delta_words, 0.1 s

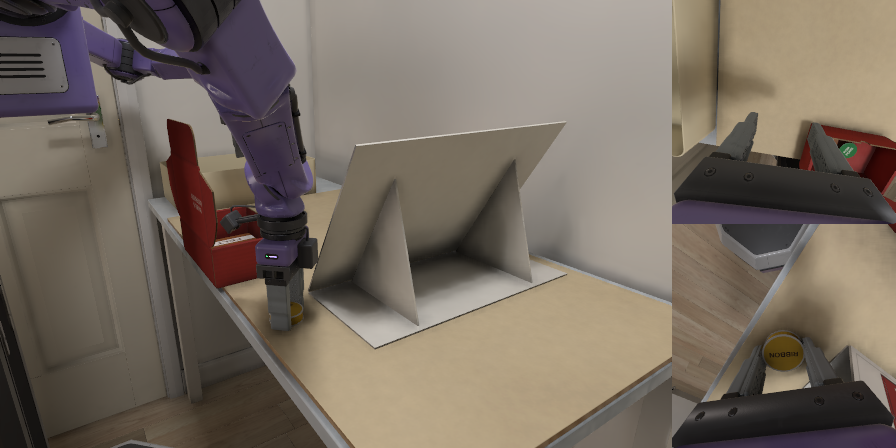R -79 329 586, 0 100 0, 23 0 97, 51. L -217 170 1061, 7 100 5, 53 0 -85, 70. Base. Camera 1112, -1 31 95, 100 2 0

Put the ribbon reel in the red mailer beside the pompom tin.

R right 1 up 8 cw 2 close 3 L right 0 B500500500
